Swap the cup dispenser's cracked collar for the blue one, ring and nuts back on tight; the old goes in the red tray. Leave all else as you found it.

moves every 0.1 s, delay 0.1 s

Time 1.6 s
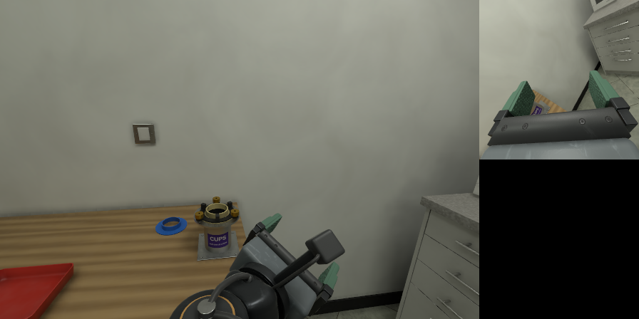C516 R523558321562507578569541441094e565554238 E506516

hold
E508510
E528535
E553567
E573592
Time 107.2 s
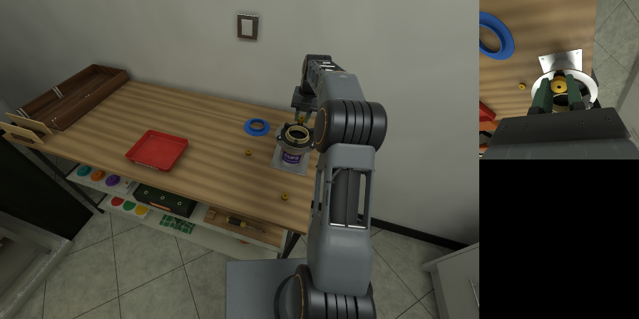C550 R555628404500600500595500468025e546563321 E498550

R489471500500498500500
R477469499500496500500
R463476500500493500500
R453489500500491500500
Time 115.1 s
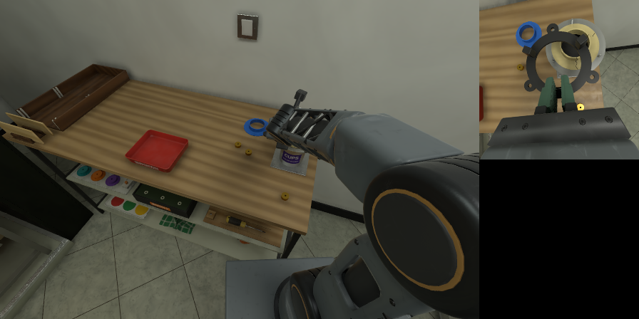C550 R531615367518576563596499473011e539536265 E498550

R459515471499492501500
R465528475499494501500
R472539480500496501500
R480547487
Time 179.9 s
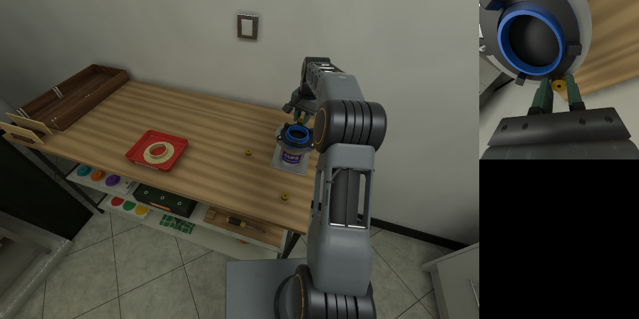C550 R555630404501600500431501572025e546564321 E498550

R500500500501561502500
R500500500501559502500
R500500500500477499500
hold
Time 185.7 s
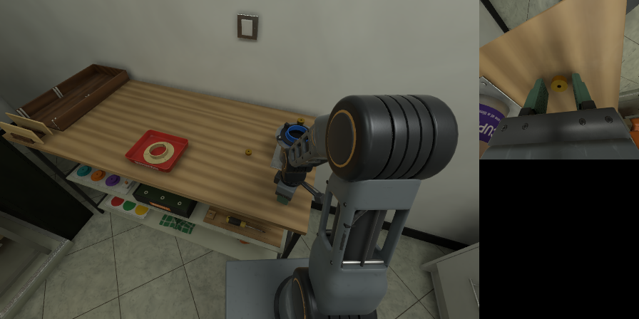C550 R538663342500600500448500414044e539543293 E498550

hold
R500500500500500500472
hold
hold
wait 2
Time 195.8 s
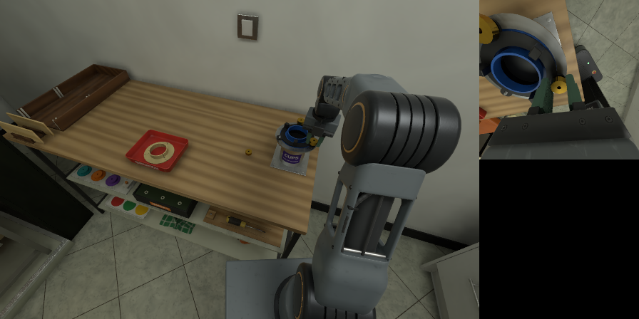C550 R561630376500600501590501456025e546546300 E498550

hold
hold
hold
R500501502500525500500
R500501502501549501500
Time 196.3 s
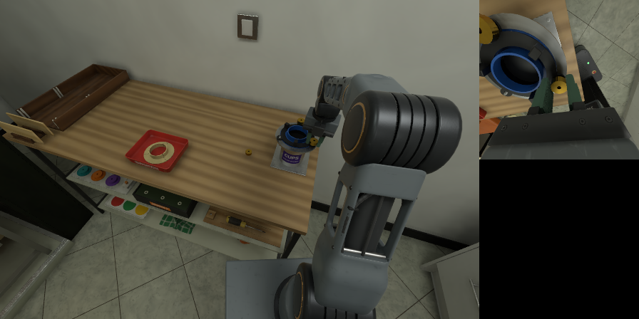C550 R561630376500600500590500456025e546546299 E498550

R500501502501559501500
R500501502501561501500
R500501502501561502500
R500501502502561502500
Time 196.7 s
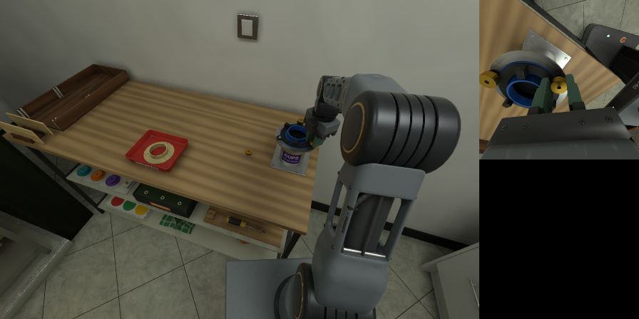C550 R561630376501600500531499405025e546546299 E498550

R500501502502561501500
R500501502501561501500
R500501502502561501500
R500501502502561501500
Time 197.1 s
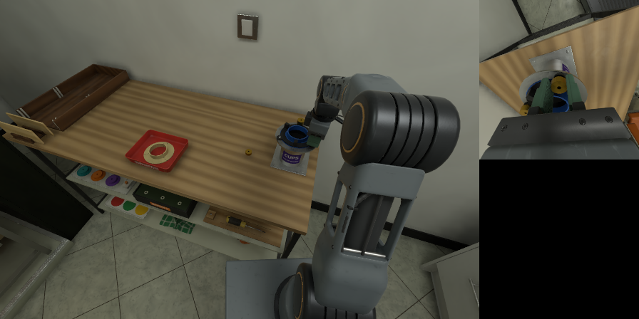C550 R561630376500600499446500416025e546546300 E498550

R500501502501560501500
R500501501501560501500
R500501501501561501500
R500501501501561501500
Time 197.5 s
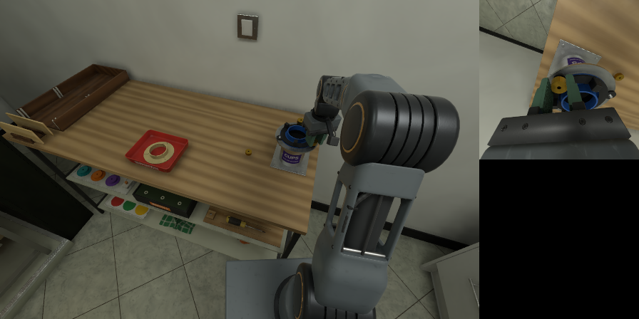C550 R561630376501600499402500478025e546546300 E498550

R500501501501560501500
R500501501501561502500
R500501501501561502500
R500501501501561502500
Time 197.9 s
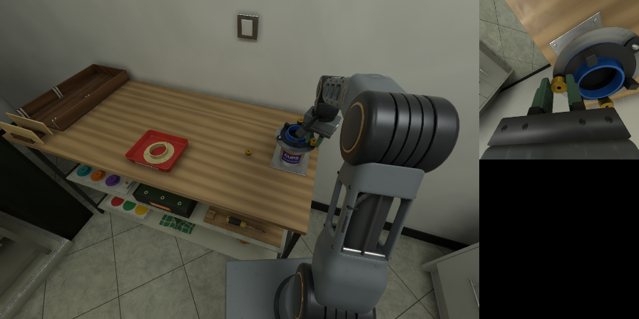C550 R561630376501600499429501571025e546546300 E498550

R500501501502560501500
R500501501502560501500
R500501501502560501500
R500501501501560501500
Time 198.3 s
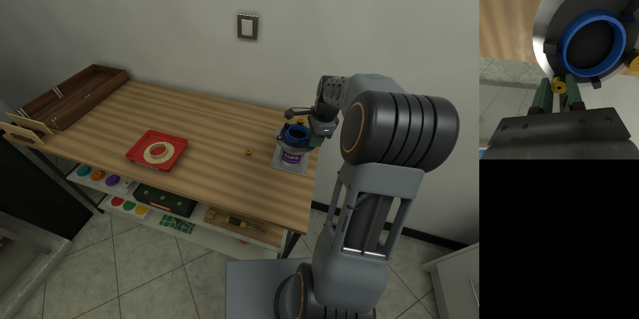C550 R561630376500600499500501600025e546546300 E498550

R500501501501560501500
R500501501502560501500
R500501501502560501500
R500501501501556501500
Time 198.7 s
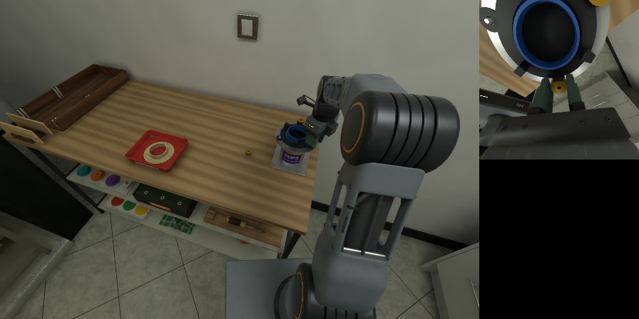C550 R560630376500600499584501554025e546546300 E498550

R500501501501536501500
hold
R500501501500502500500
hold
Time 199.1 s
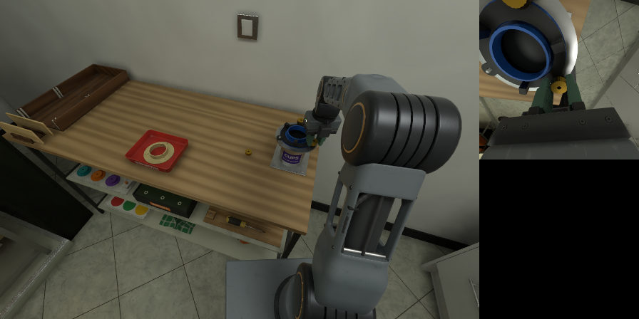C550 R561630376500600500600500503025e546546299 E498550

hold
R500499501500499500510
R500498501500494500508
R500497501500475500500
R500497501500455500500
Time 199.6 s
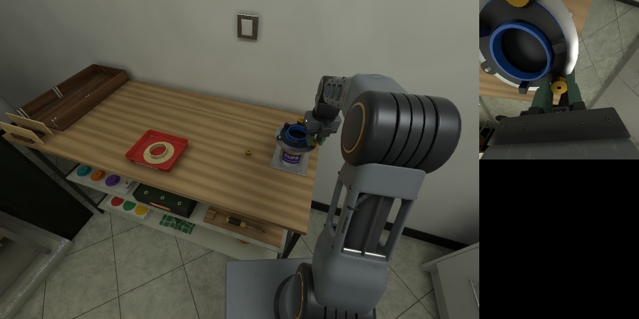C550 R560630376500600500599500510031e546546299 E498550

R500500500499445499500
R500501500499444499500
R500500500500444499500
R500500500500444499500
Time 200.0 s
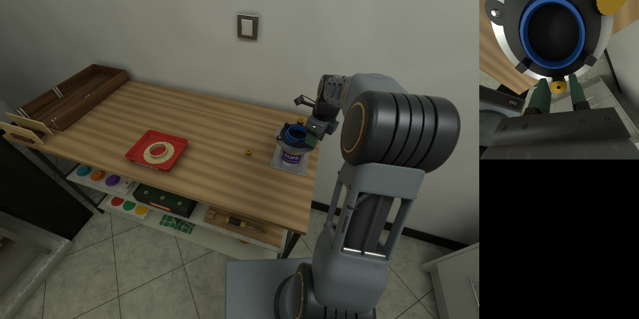C550 R560630376499600500563501578033e546546299 E498550

R500500499499444499500
R500500500499444499500
R500500500500444499500
R500500500500444499500
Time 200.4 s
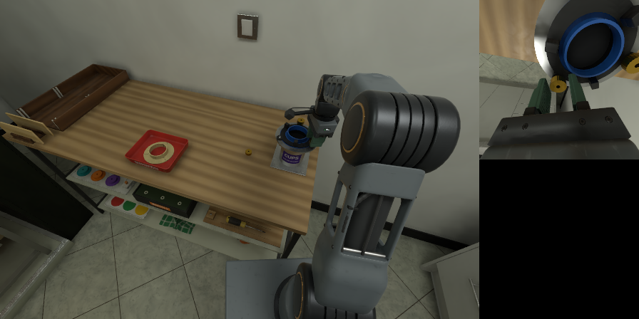C550 R560629376500600499484501599033e546546299 E498550

R500500500499444499500
R500500500499444499500
R500500500500444499500
R500500499500444499500
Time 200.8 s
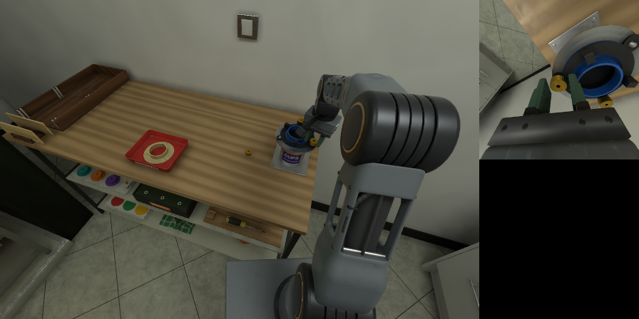C550 R560629376500600499416500555033e546546299 E498550

R501500499499444499500
R501500500499444499500
R500500501500444499500
R500500500500444499500
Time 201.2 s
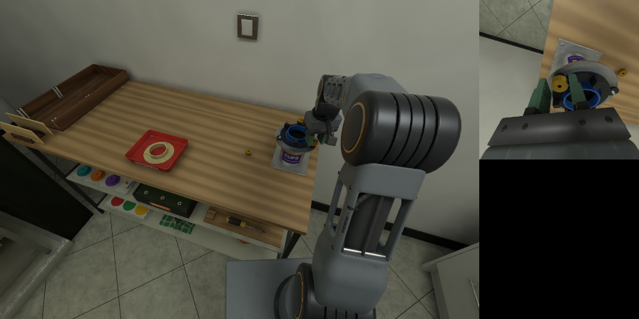C550 R561629376500600500403500475033e546546299 E498550

R500500500500443499500
R500500500500444499500
R500500500500444499500
R500500500500444498500
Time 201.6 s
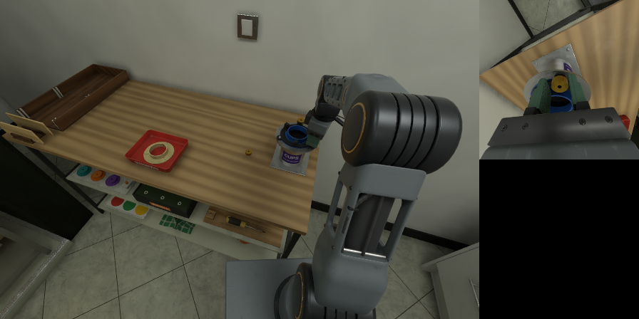C550 R561630376500600500454500411033e546546299 E498550

R500500500500444498500
R500500500499444499500
R500499500499444499500
R500500501500444499500
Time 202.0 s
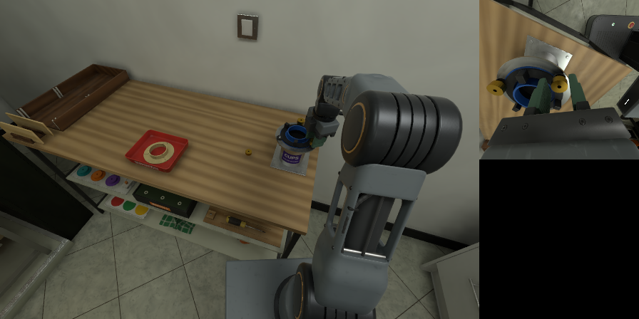C550 R561630376500600500535500406033e546546299 E498550

R500500500500444499500
R500500500499448499484
R500500500500468499500
R500500500500493500500
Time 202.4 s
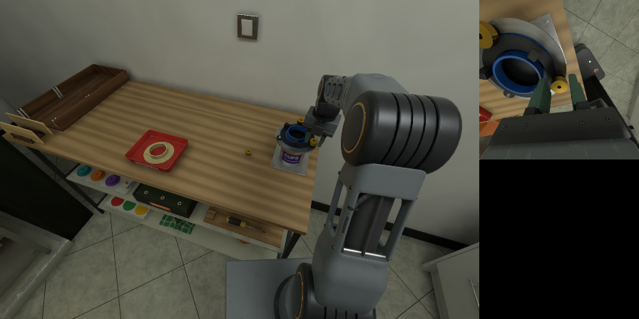C550 R561629376500600500590500457033e546546299 E498550

R500500500500524501500
R500500500500548501500
R500500500501559501500
R499500500501560501500
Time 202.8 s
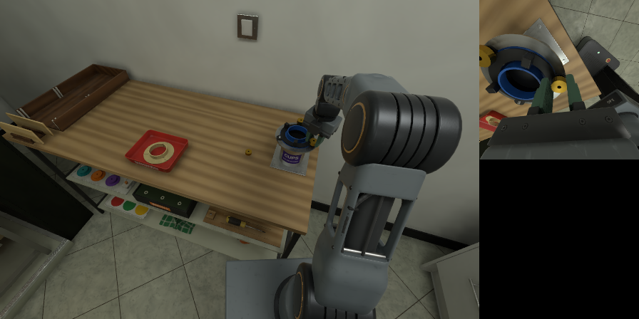C550 R561629376500600500572500430026e546546299 E498550

R499500500501560501500
R499500501501560502500
R499500501501561502500
R499500501501561501500
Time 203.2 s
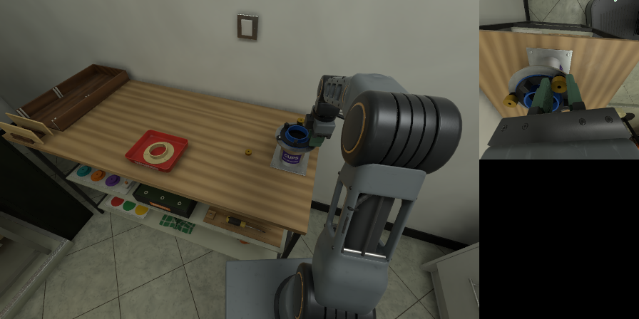C550 R561629376501600500491500400025e546546299 E498550

R499500501501560501500
R500500501501560501500
R500500502501561501500
R500500502501561501500
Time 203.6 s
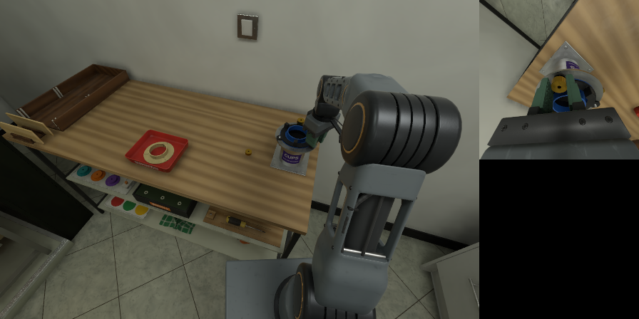C550 R561630376501600499411501455025e546546299 E498550

R500500502501560501500
R500500502502560502500
R500500502502560502500
R500500502501560501500
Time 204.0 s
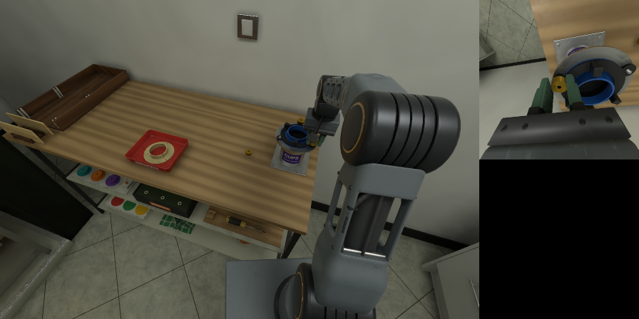C550 R560630376501600499409501542025e546546299 E498550

R501500502501561501500
R501500502502561501500
R501500501502560501500
R501500501502560501500
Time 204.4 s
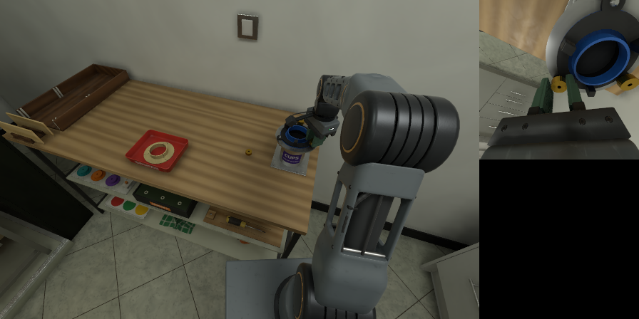C550 R560630376500600499476501597025e546546300 E498550

R501500501502561501500
R501500501501561501500
R501500501501560501500
R501500500501560501500
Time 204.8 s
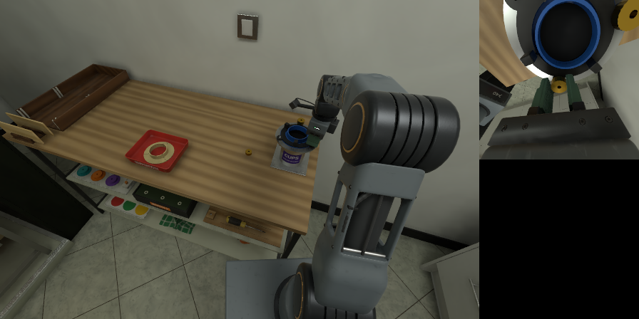C550 R560630376499600499561501579025e546546299 E498550

R501500500501561501500
R501500500501557501500
R501500500500535501500
R500500500500513500500
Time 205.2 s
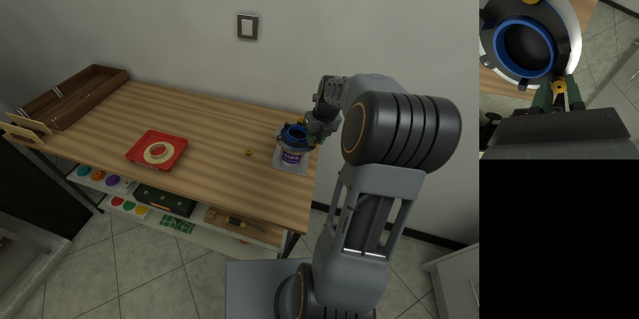C550 R561630376500600500600500508025e546546299 E498550

hold
hold
R500500500500499500510
R500500500500494500508
R500500500500473500500
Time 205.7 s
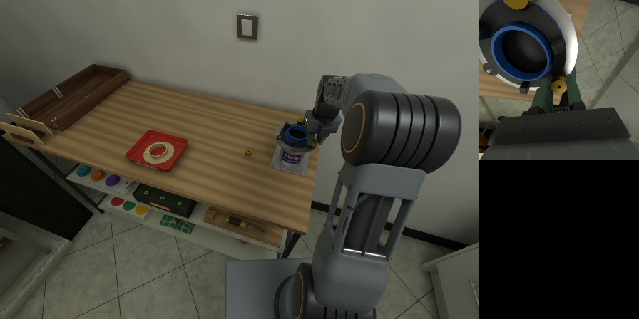C550 R560630376500600500600500503025e546546299 E498550

R500500500500452499500
R500500500499442499500
R500500500499440499500
R500500500500439499500
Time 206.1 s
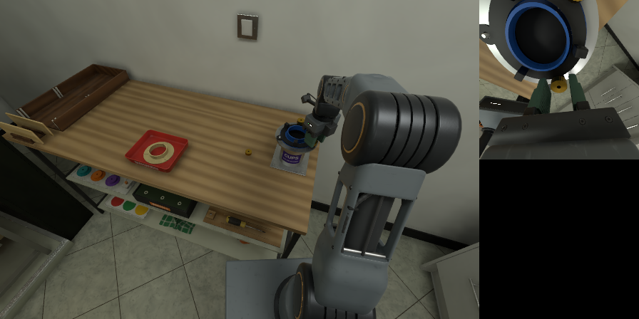C550 R560630376500600500581500559033e546546299 E498550

R500500499500439499500
R500500500499440499500
R500500500499440499500
R500500500500440499500
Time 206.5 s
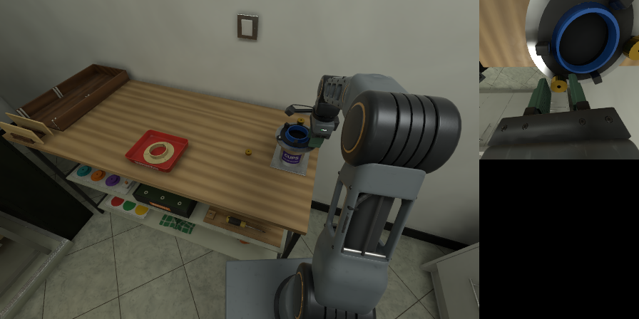C550 R560630376500600500515500599033e546546299 E498550

R500500500500440499500
R501500500499440499500
R500500500499439498500
R500500500500439499500
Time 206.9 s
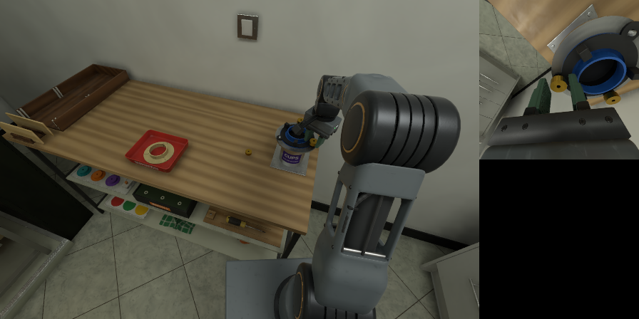C550 R561630376500600499425500566033e546546299 E498550

R500500500500440499500
R501500500499440499500
R500500500499440499500
R500500500500440499500
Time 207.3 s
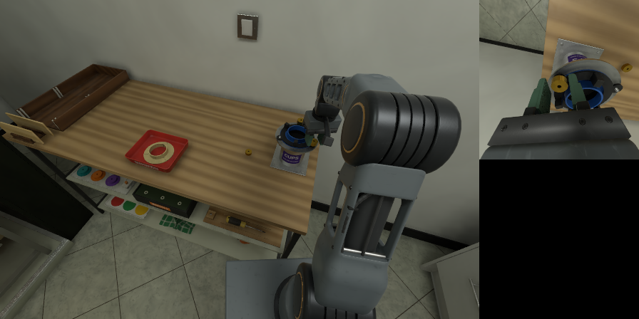C550 R561630376500600500402500482033e546546299 E498550

R500500500500440499500
R500499500500439498500
R500500501500439498500
R500500500499440499500
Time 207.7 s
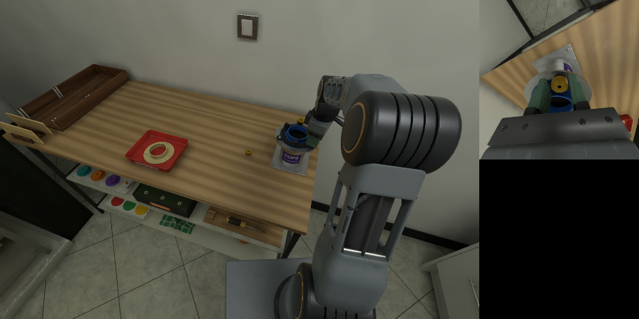C550 R561630376500600500453501412033e546546299 E498550

R500500500499440499500
R500500500500440499500
R500500500500440499500
R500500500500440499500
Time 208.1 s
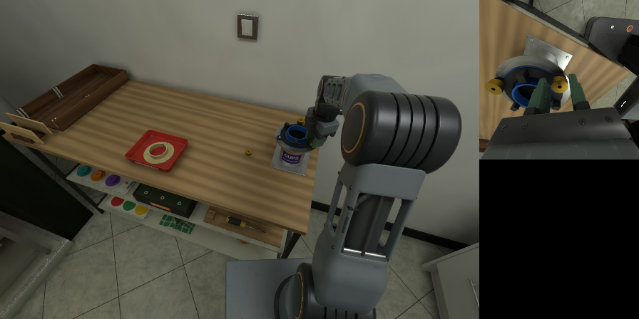C550 R561630376500600501539500408033e546546299 E498550

R500500500499444499484
R500500500500465499500
R500500500500492500500
R500500500500524501500
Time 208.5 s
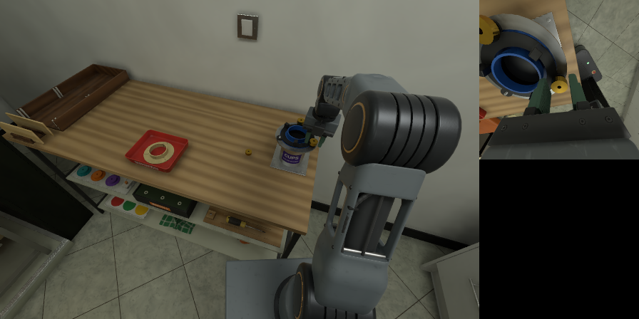C550 R561630376500600500591500459033e546546299 E498550

R500500500500548501500
R500500500501559501500
R500500500501560501500
R500500501501560501500
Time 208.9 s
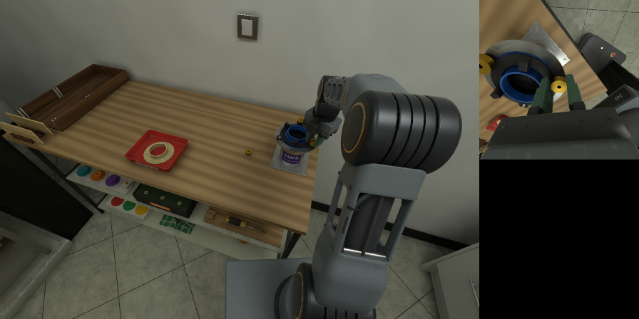C550 R561630376500600500554500416025e546546299 E498550

R500500501501561501500
R500500501501561502490
R500500501501560502500
R500500501501560501500
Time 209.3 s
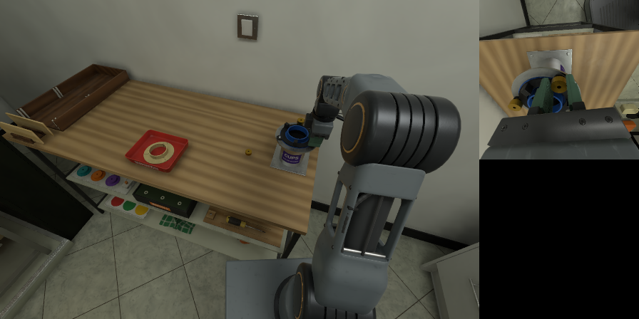C550 R561630376501600500468500405025e546546299 E498550

R500500501501561501500
R500500501501561501500
R500500501501560501500
R500500501501560501500
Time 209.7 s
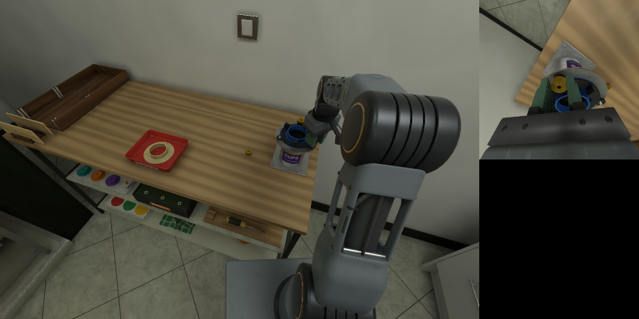C550 R561630376501600499406500466025e546546299 E498550

R500500502501560501500
R500500502501561502500
R500500501502561502500
R501500501502560501500
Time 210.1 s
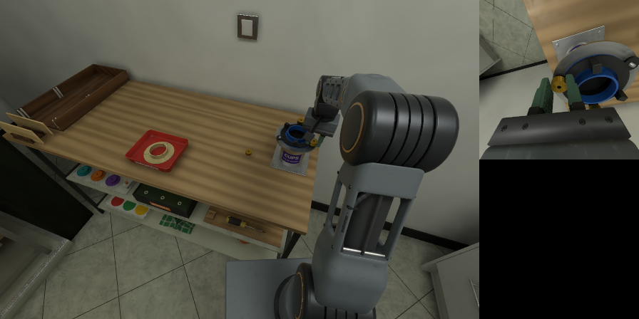C550 R560630376501600498415502552025e546546300 E498550

R501500501502560501500
R501500501502561502500
R501500501502561502500
R501500501501560501500
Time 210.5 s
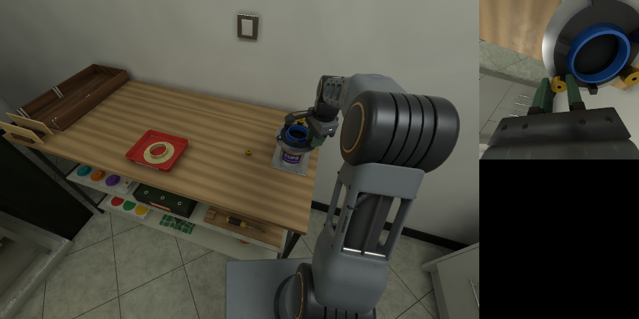C550 R560630376500600499487501599025e546546299 E498550

R501500501501560501500
R501500501501561501500
R501500501501561501500
R501500500501560501500
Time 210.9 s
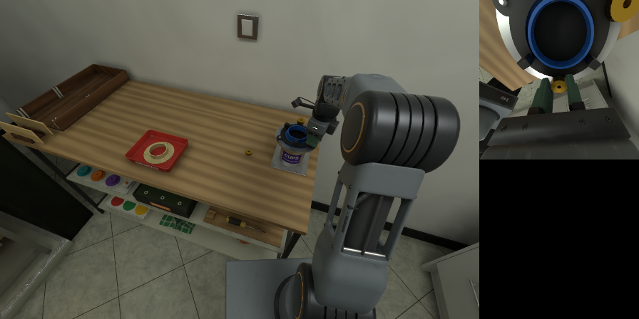C550 R560630376499600499570501572025e546546300 E498550

R500500500501556501500
R500500500501536501500
hold
R500500500500502500500
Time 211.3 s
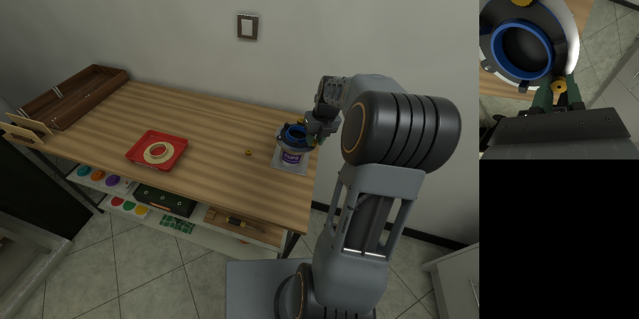C550 R560630376500600500600500505025e546546299 E498550

hold
hold
R500500500500499500510
R500500500500494500508
R500500500500474500500
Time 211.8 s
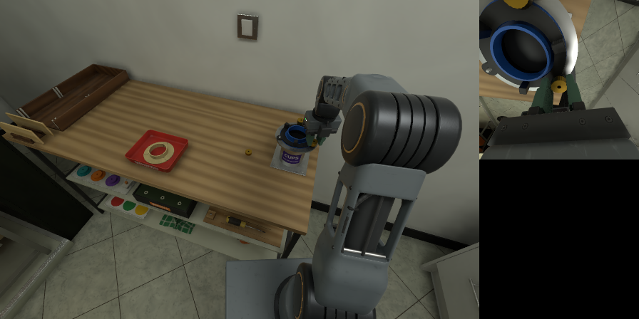C550 R560630376500600500600500504025e546546299 E498550

R500500500499453499500
R500500500499442499500
R500500500500439499500
R501500500500439499500
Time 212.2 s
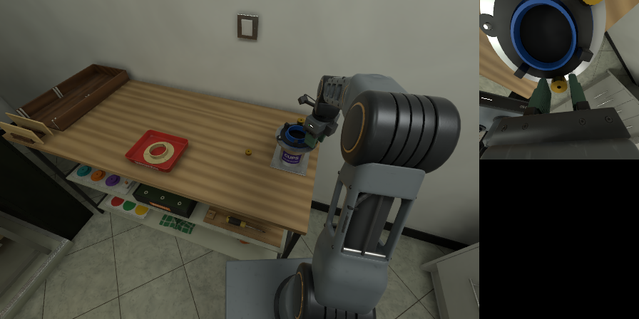C550 R560630376500600500581501559033e546546299 E498550

R501499500499440499500
R500500500499440499500
R500500500500440499500
R500500500500440499500
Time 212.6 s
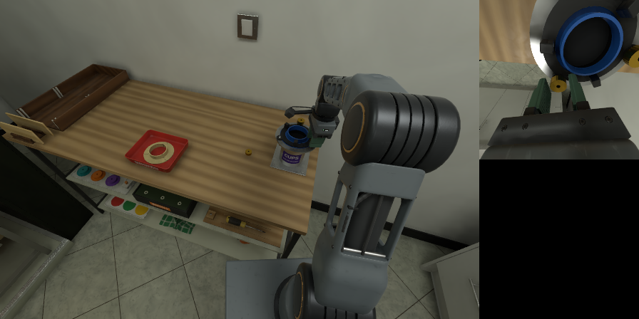C550 R561630376500600499493501600033e546546299 E498550

R500500500499440499500
R500500500499439499500
R500500500500439499500
R500500500500440499500
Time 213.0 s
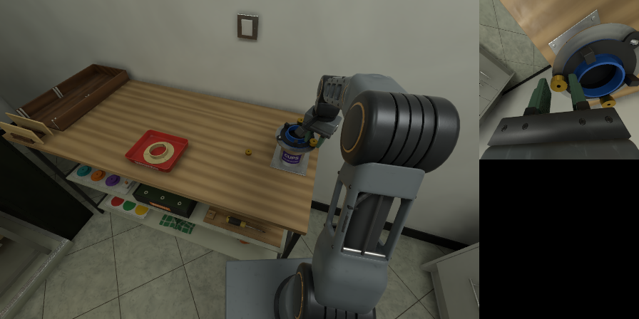C550 R561630376500600499418500557033e546546299 E498550

R500500500500440498500
R500500500500440498500
R500500500499440499500
R500500500499440499500
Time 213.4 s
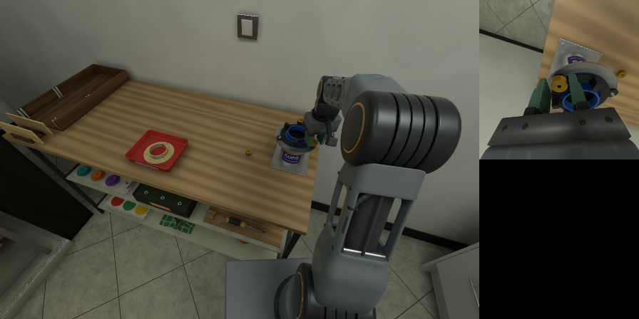C550 R561630376501600500404501472033e546546299 E498550

R500500500500440499500
R500499500500439499500
R500499500499439498500
R500500500499440498500
